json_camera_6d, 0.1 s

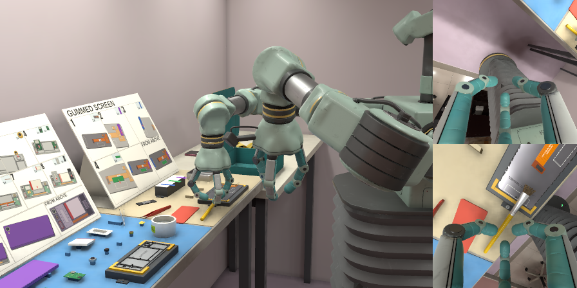R -7 150 1389, 2 97 24, 96 5 -28, 27, tips 0 -22 132, 18 11 133, -19 11 133. L 118 85 1024, 3 89 45, -62 -34 71, 30, tips 0 23 147, 20 -12 146, -20 -11 146. Camera 458, -1 -98 -20
{"right": {"position": [-0.007, 0.150, 1.389], "rotation": [0.287, -0.233, 0.929, 0.958, 0.050, -0.283], "gripper": 0.027, "thumb": [0.000, -0.022, 0.132], "index": [0.018, 0.011, 0.133], "middle": [-0.019, 0.011, 0.133]}, "left": {"position": [0.118, 0.085, 1.024], "rotation": [-0.785, 0.300, -0.541, -0.618, -0.338, 0.710], "gripper": 0.030, "thumb": [0.000, 0.023, 0.147], "index": [0.020, -0.012, 0.146], "middle": [-0.020, -0.011, 0.146]}}

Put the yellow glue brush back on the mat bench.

{"right": {"position": [-0.008, 0.165, 1.391], "rotation": [0.293, -0.284, 0.913, 0.956, 0.053, -0.290], "gripper": 0.027, "thumb": [0.000, -0.022, 0.132], "index": [0.018, 0.011, 0.133], "middle": [-0.019, 0.011, 0.133]}, "left": {"position": [0.118, 0.086, 1.024], "rotation": [-0.785, 0.300, -0.541, -0.618, -0.337, 0.710], "gripper": 0.030, "thumb": [0.000, 0.023, 0.146], "index": [0.020, -0.012, 0.146], "middle": [-0.020, -0.011, 0.146]}}
